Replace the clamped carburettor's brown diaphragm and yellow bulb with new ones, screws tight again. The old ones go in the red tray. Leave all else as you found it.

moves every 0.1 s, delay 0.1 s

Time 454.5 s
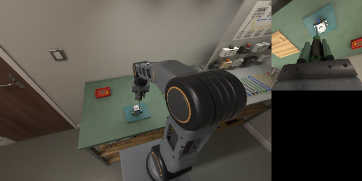C547 R506622354500600501400500500032e527537280 E485547

R499504501500548500500
R499504501500558500500
R499503501500559501500
R499503501500559500500
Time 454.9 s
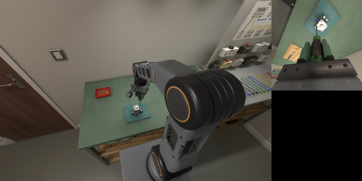C547 R506623354500600500415500553032e527537281 E485547

R499503501500559500500
R499503501500560500500
R500503501501560501500
R500503501501559501500
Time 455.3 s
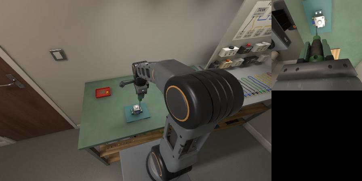C547 R505623355501600500487500599032e527537281 E485547

R500503502500559501500
R500503502500559501500
R500503501501559500500
R501503501501559500500
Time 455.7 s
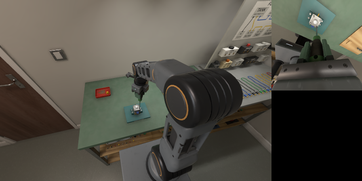C547 R506623355500600500567500574032e527537282 E485547

R501503501501559501500
R501503501501559501500
R501503500501558500500
R501503500501552500500
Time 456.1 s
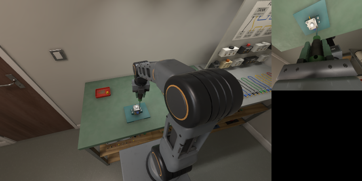C547 R506623355500600500600500496032e527537282 E485547

R501503500501546500500
R501503500500543500500
R500503500500542500500
R500503500500542500500
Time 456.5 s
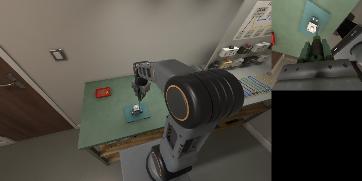C547 R506623355500600500573500432032e527537281 E485547

R500503500501542500500
R500503499501542500500
R500503500501541500500
R500503500500541500500
